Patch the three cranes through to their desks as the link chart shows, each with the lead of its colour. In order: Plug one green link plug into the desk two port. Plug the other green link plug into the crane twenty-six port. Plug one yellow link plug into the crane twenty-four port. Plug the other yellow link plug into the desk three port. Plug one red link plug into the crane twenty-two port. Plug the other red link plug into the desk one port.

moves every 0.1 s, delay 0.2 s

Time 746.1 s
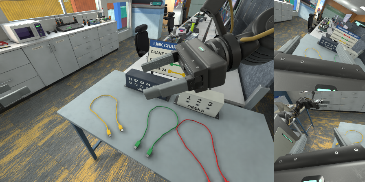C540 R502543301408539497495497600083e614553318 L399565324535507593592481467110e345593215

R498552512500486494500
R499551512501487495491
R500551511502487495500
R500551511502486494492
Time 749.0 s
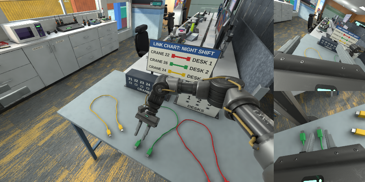C540 R500645323460570440417500556032e578575331 L399565324535507593592481467110e345594215

R497513494
R498508497
hold
hold
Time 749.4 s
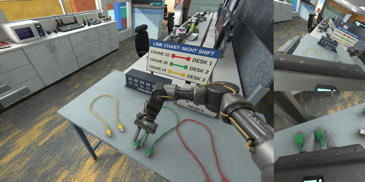C540 R499652319460569440417500555032e577581330 L399565324535507593592481467110e345593215

R500500500501500500468
hold
R500499500500500500500
hold
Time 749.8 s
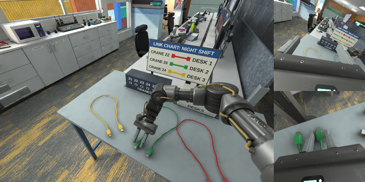C540 R498653319460570440417500555032e577581330 L399565324535507593592481467110e345594215

R501500500
hold
hold
hold
R500493500
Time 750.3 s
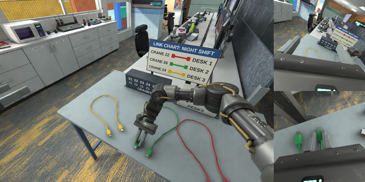C540 R499653319460570440417500555016e577581330 L399565324535507593592481467110e345594215

R501485501500501500500
R506477504500508500500
R513474507500515500500
R520481511500523501500
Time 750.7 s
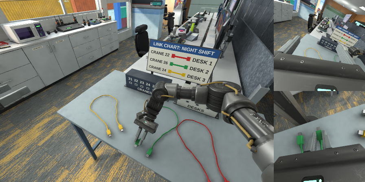C540 R499649319459570441418500557016e579580330 L399565324535507593592481467110e346594215

R524492514499527501500
R526497516499530501500
R525498517500530500500
R525498516500529500500
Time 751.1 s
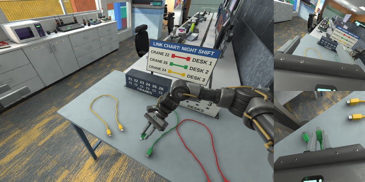C540 R507642325441570459442500582016e599581324 L399565324535507593592481467110e345594215

R526498516500529500500
R527498516500529500500
R528498517500529500500
R529498517500530500500
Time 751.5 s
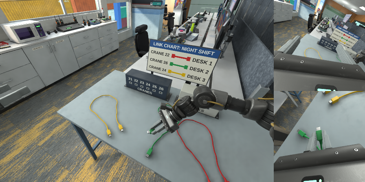C540 R519641332430570488483500599016e619585311 L399565324535507593592481467110e345594216

R529499516500530500500
R529499516500529500500
R530498517500530500500
R531498517501530500500
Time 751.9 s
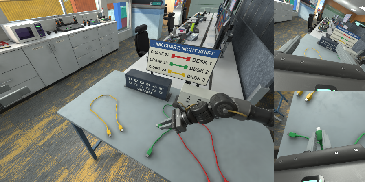C540 R531641339431570519527501596016e632585299 L399565324535507593592481467110e345594215

R531499516501529500500
R532499515500530500500
R532498515500530500500
R532498515500529499500e503495499
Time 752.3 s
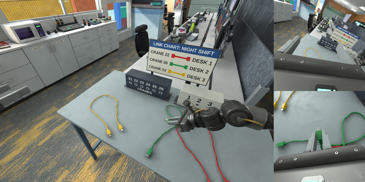C540 R544640346446570547566501575016e639584290 L399565324535507593592481467110e345594216

R533498515500529499500e498493505
R533498514500530499500
R533499513500530499500
R533499512499530499500
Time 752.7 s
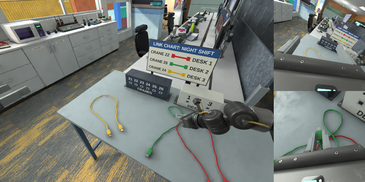C540 R558639353471570565592501540016e641582289 L399565324535507593592481467110e345594215

R533499512499529500500 L500500500
R531499512500528499500e472481541
R529500511499526499500e467470543
R529500514499525498500e463459543
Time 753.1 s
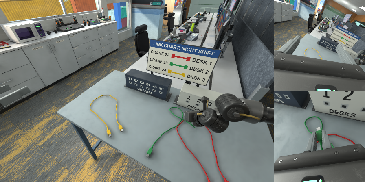C540 R572639357500570571600502498016e635580297 L399565324535507593592481467110e345594215

R530502518499526498500e462457540
R528502519499523498500e466464529
R521502517499516499500e476476518
R511502511499509499500e486487510 Le500500500
